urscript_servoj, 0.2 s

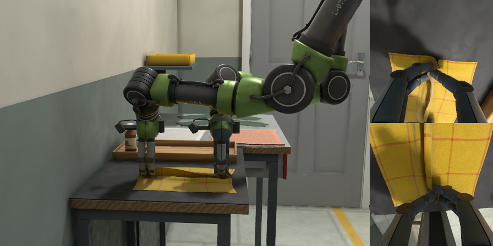R joints -31 0 101 35 -83 117, 401 40 826, -1 -1 -100, 8 -100 1, 0, tips 0 2 143, 12 12 147, -12 19 145. L joints -11 20 74 38 -83 105, 590 56 825, 1 1 -100, 8 -100 -1, 0, tips 0 5 142, 12 -7 145, -12 -8 145. Torso joints 658. Base. Camera 315 1102 1154, 16 -97 -19, -99 -17 -1
servoj([-0.5364, -0.0058, 1.7623, 0.6144, -1.4454, 2.0467]) # right
rq_move(255) # right
set_thumb([0.000, 0.002, 0.143]) # right
set_index([0.012, 0.012, 0.147]) # right
set_middle([-0.012, 0.019, 0.145]) # right
servoj([-0.1921, 0.3533, 1.2976, 0.6592, -1.4529, 1.8315]) # left
rq_move(255) # left
set_thumb([0.000, 0.005, 0.142]) # left
set_index([0.012, -0.007, 0.145]) # left
set_middle([-0.012, -0.008, 0.145]) # left
set_torso([0.658])
set_base([0.000, 0.000, 0.0000])

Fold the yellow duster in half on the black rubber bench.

servoj([-0.5960, 0.0408, 1.8001, 0.5883, -1.4778, 2.1504]) # right
set_thumb([0.000, 0.011, 0.138]) # right
set_index([0.012, -0.003, 0.141]) # right
set_middle([-0.012, 0.017, 0.144]) # right
servoj([-0.1462, 0.3461, 1.3968, 0.6653, -1.5601, 1.8464]) # left
set_thumb([0.000, 0.000, 0.140]) # left
set_index([0.012, -0.001, 0.142]) # left
set_middle([-0.012, -0.001, 0.142]) # left
set_base([0.000, 0.000, 0.0002])
